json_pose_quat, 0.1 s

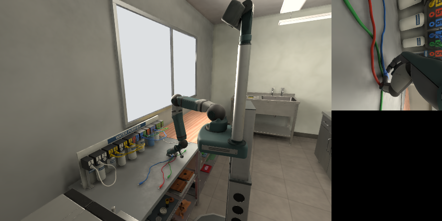R 439 -202 3, 8 -53 -85, 99 16 -1, 3, tips 17 32 106, 19 58 107, 7 44 72. Base. Camera -6 1002 768, 37 -90 -25, -93 -37 -4
{"arm": {"position": [0.439, -0.202, 0.003], "rotation": [0.210, 0.620, 0.733, -0.182], "gripper": 0.003, "thumb": [0.017, 0.032, 0.106], "index": [0.019, 0.058, 0.107], "middle": [0.007, 0.044, 0.072]}, "base": [0.000, 0.000, 0.000]}

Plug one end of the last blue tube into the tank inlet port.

{"arm": {"position": [0.438, -0.202, 0.001], "rotation": [0.211, 0.619, 0.734, -0.181], "gripper": 0.000, "thumb": [0.020, 0.052, 0.095], "index": [0.022, 0.041, 0.095], "middle": [0.007, 0.044, 0.069]}}
